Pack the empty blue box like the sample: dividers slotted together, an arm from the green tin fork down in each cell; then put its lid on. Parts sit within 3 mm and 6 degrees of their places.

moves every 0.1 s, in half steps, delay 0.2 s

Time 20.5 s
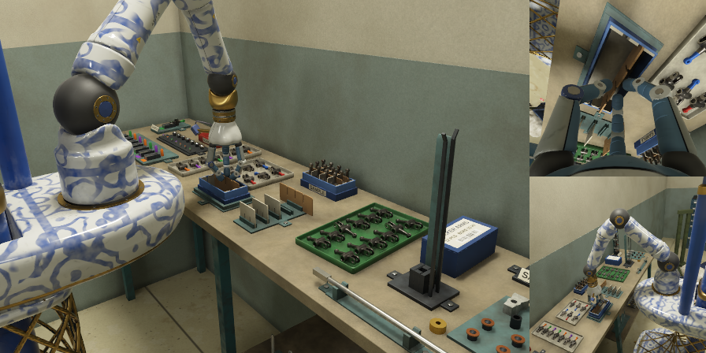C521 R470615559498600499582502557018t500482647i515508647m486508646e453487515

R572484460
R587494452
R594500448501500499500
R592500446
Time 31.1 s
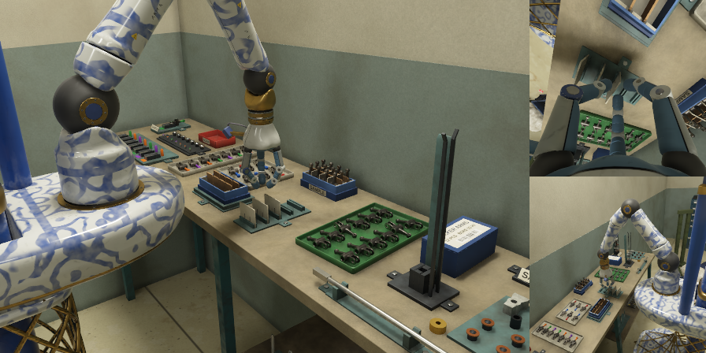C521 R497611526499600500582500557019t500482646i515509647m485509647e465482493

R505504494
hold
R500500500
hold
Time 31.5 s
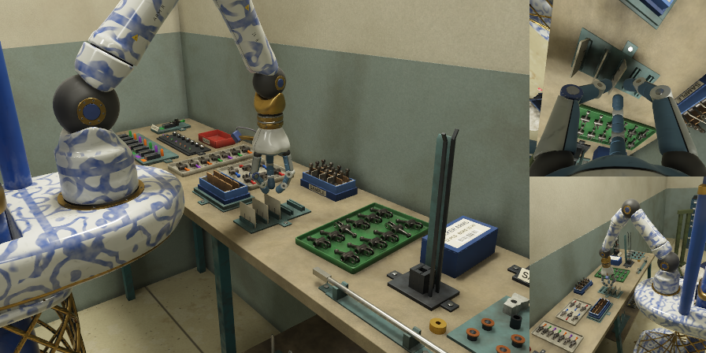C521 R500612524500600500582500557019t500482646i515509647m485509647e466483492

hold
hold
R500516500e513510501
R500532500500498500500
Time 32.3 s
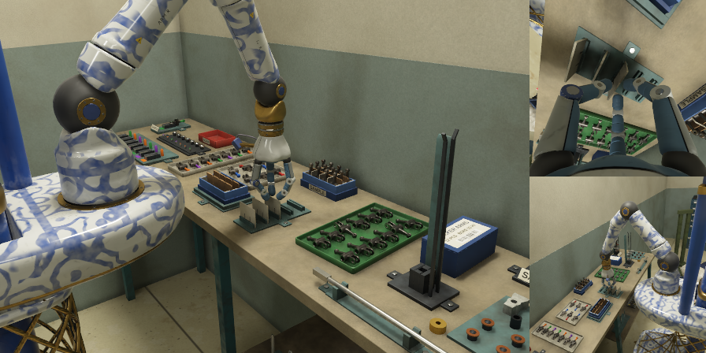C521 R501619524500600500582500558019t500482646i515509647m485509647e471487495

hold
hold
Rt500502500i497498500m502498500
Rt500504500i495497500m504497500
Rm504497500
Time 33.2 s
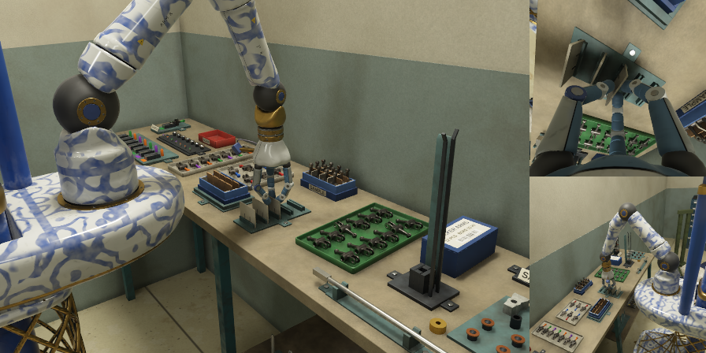C521 R501620524500600500582500558007t500487647i509506647m490505647e471487495

Rt500502499i498498499m502499499
Rt500510495i489493492m511493492
Rt500517489i479487483m520488484
Rt500522486i475484478m525485479
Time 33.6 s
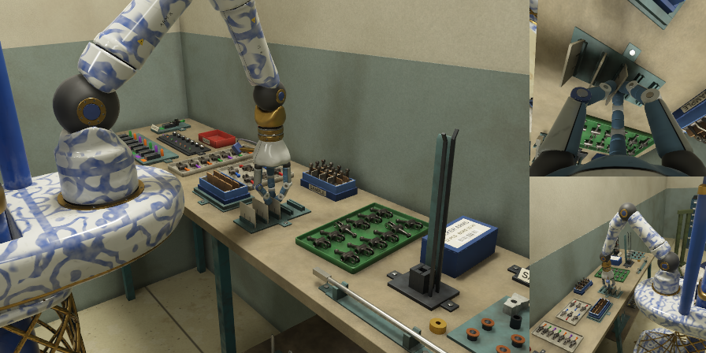C521 R501620524500600500582500558002t500489647i506504647m493504647e471487495

hold
Ri476485480
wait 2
R500482500
R500464500
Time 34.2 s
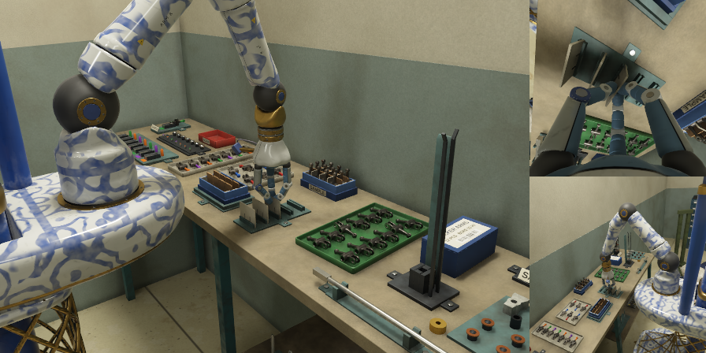C521 R501620524500600500582500558000t500491646i505504646m494504646e471487495

R500448500
R497442503500498500500
R484448518500482500500
R468462533500462500500
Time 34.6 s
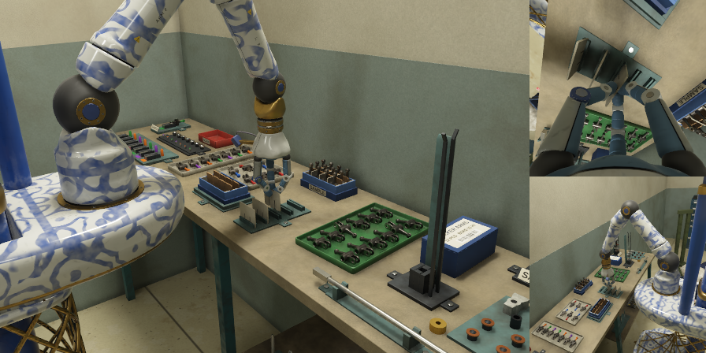C521 R501612524500600500582500558000t500491646i505504646m494504646e466482491

R457480547499448501500
R450492555500438500500
R446500559500434500500
R446500559501434501500
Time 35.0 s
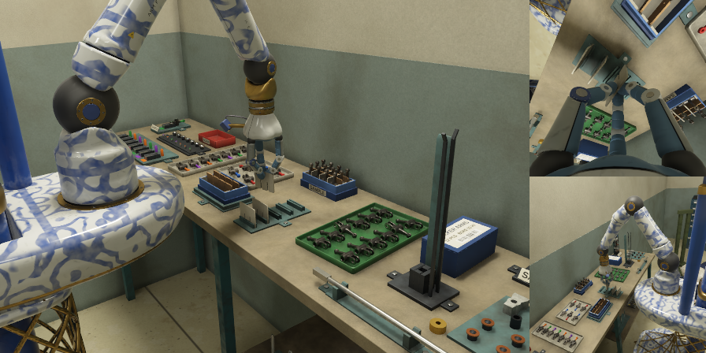C521 R493605531500600500561500579000t500491646i505504646m494504646e461479492

R446498559500436503500
R446498559500436500500
R445498558500436500500
R445498558501436501500
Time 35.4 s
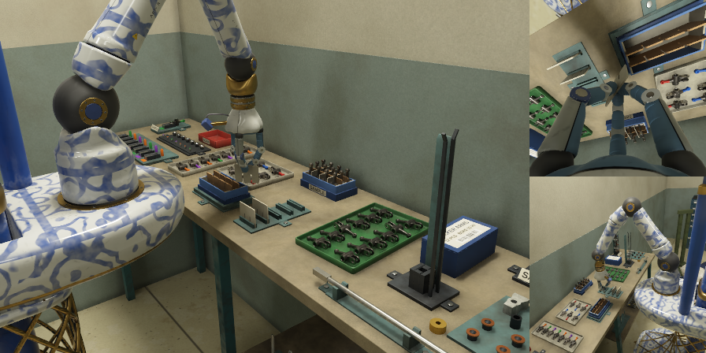C521 R482605544500600500518500598000t500491646i505504646m494504646e460480497

R447498558501436501500
R450498555501438501500
R456500549501446501500
R464500540500456500500
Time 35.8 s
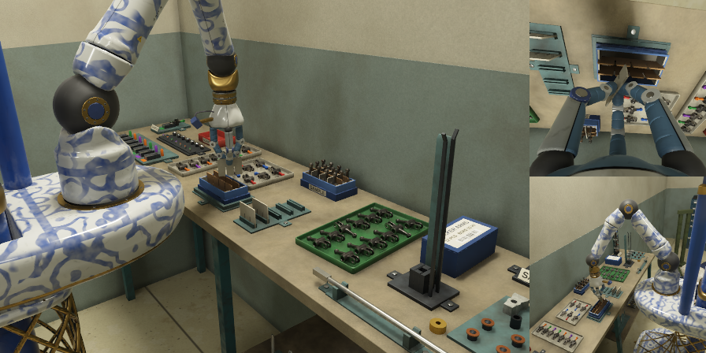C521 R470604556500600500470500595000t500491646i505504646m494504646e459483502

R473506527500470500500
R482510516500482500500
R493506507501490501500
R499502501
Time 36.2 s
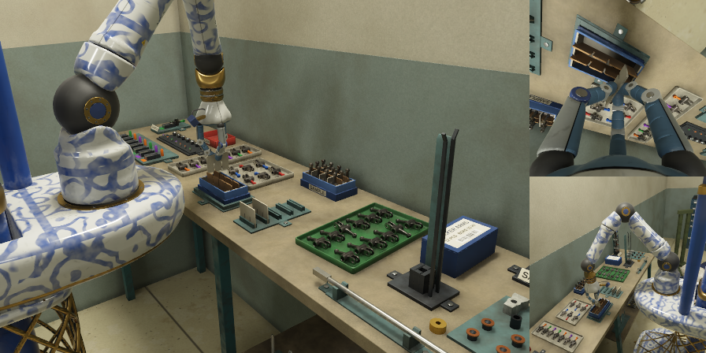C521 R463605563500600500444500583000t500491646i505504646m494504646e459485507

hold
R500500500
hold
hold
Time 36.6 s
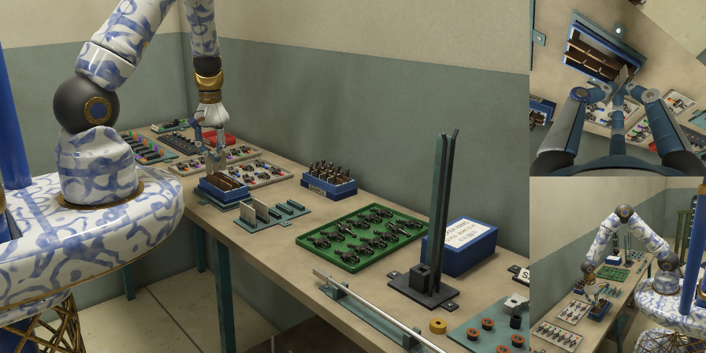C521 R462606564500600500442500582000t500491646i505504646m494504646e460485507

R500502500497500497500
R497506500496500496500
R497510500
R499516499497502497500
R501520499
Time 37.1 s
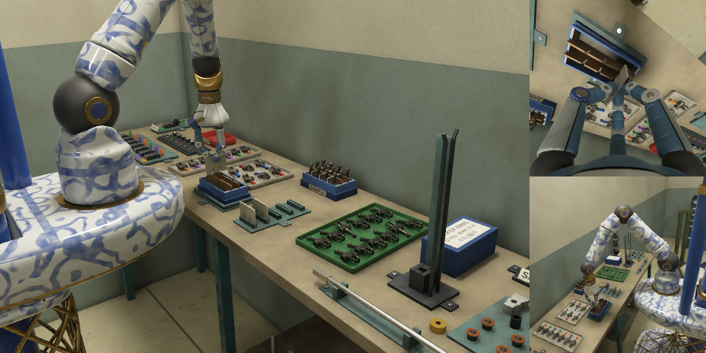C521 R462607564501600498442502581000t500491646i505504646m494504646e459486508

R500524500
R500524500
R500524500
R500524500
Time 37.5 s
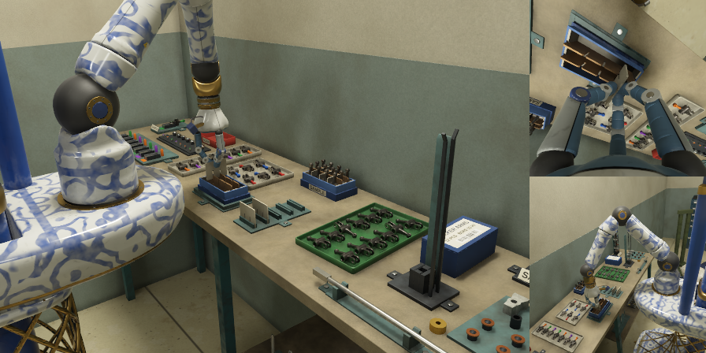C521 R462611564502600497443504582000t500491646i505504646m495504646e459489512

R500520500
R500510500
hold
hold
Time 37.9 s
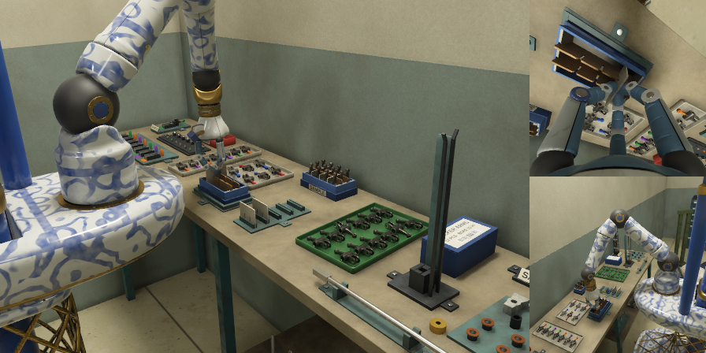C521 R462616564502600497443504582000t500491646i505504646m495504645e460491514

Rt500511494i487492491m513492491
Rt500499500i499500500m501500500
Ri501500500m499500500
Rt500499500i501501500m499501500
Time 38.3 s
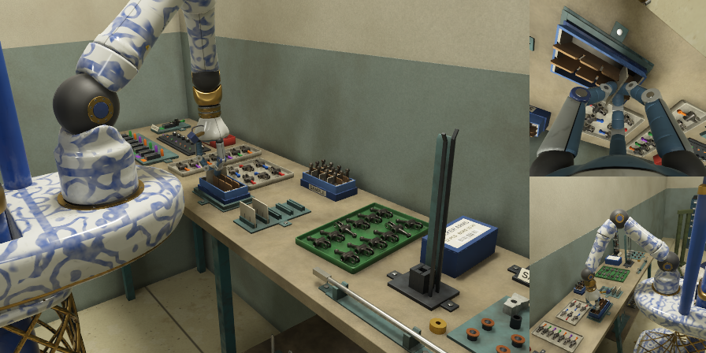C521 R462616564502600497443504582000t500490646i505504646m494504646e460491514

Rt500499499i502501499m498501499
Rt500498499i503501500m498501500
Rt500493499i508504500m493504500
Rt500493500i509504501m493504501
Rt500496501i510505502m491504502
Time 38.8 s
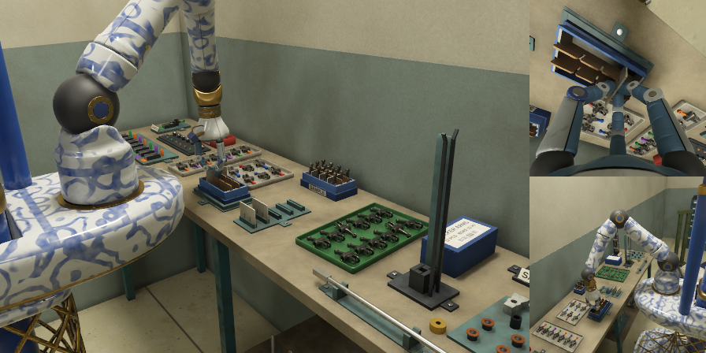C521 R462616564502600497443504582004t500487646i507505645m492505645e460491514

Rt500500501i510504503m492504503
R499502501i509504503m492504503
R497502503t500501500i508504503m492504503
R497502503
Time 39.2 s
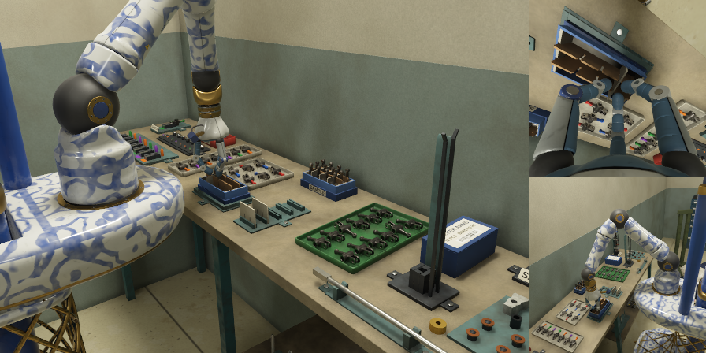C521 R462616564502600497443504582016t500482647i513508645m487507645e460491513

hold
Ri501501501
Ri496498500m495505503
Ri495498499
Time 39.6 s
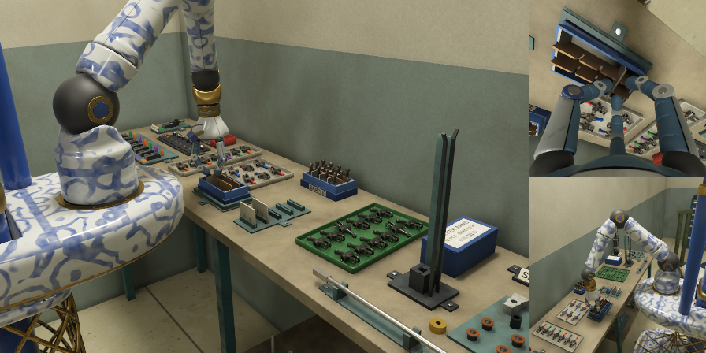C521 R461615564502600497443504582022t500483647i520511648m485507646e460490514

R503494497500502500500
R505482494500506500500
R513476482500518500500m497503502
R523480466501532499500m503498499
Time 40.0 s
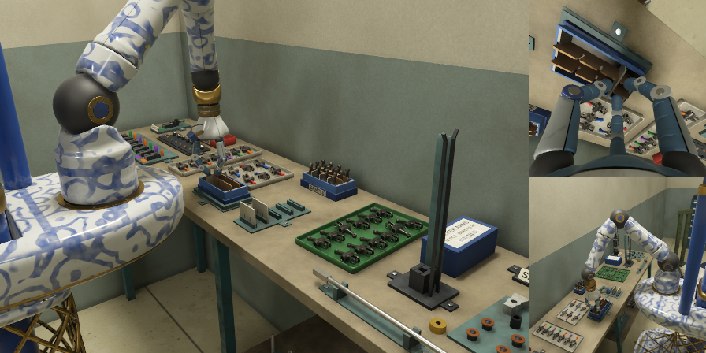C521 R462614564502600497444504583022t500483647i516509647m482511648e460489512

R533490452503546500500m504497498
R538496443503556500500m504497498
R541500437500562500500e507484466
R542500436500564500500
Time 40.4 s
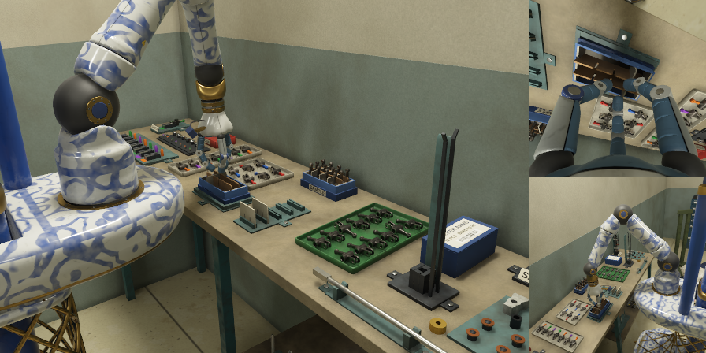C521 R467611556502600498467502594021t500483647i515509647m483510647e459484506

R544500434501564501500m501499500
R544498434501564499500
R544500434501562499500
R544500434500562500500
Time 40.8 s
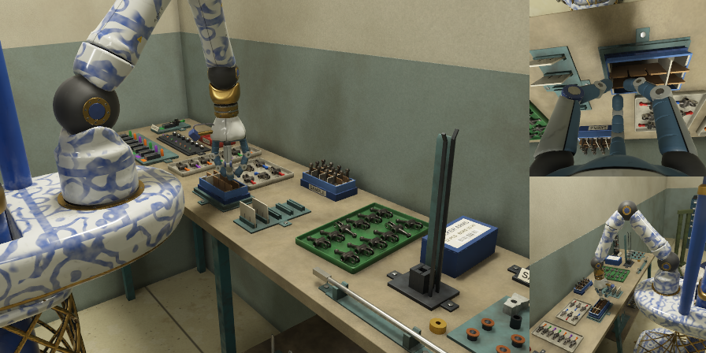C521 R476611543501600499514501599019t500483647i515509647m484509647e460481499

R542500436501562501500
R541500437500562500500
R538498443500556500500
R532500450500548500500
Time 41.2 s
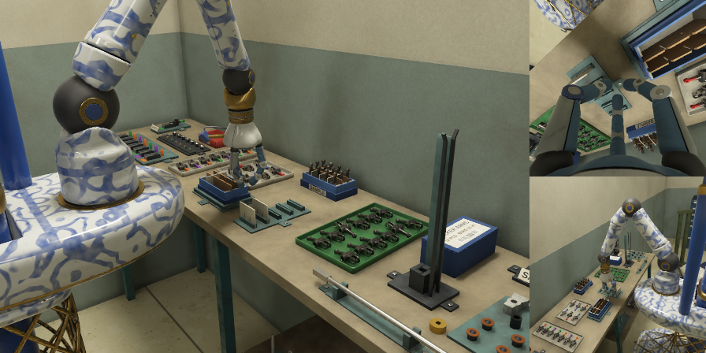C521 R486611529500600500556500583019t500483647i515509647m485509647e461480493

R524502462500536500500
R517506475500524500500
R509508487500514500500
hold
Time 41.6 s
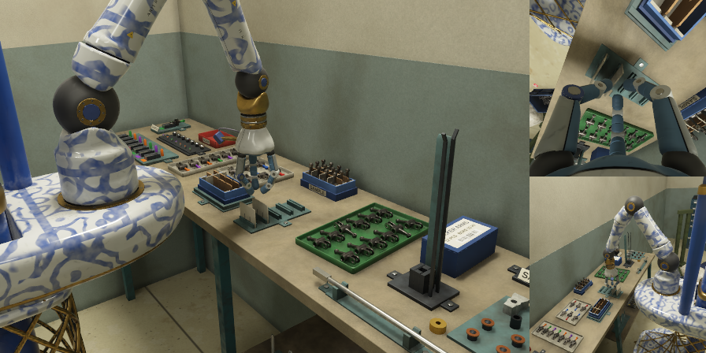C521 R492612520500600500580500560019t500483647i515509647m485509647e463479490

R501500499
hold
hold
hold
